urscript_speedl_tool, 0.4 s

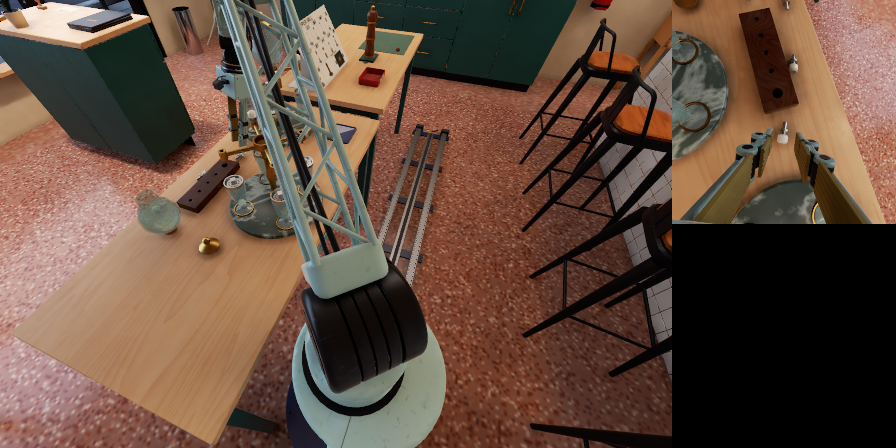R -379 637 942, -17 97 -18, -71 0 70, 39. Base. Camera 727, 0 78 62, 100 0 0

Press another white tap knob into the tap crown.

speedl(in_tool([-0.007, -0.002, 0.031, -0.01, 0.00, 0.05]), a=5)
rq_move(198)
set_base([0.000, 0.000, 0.000])
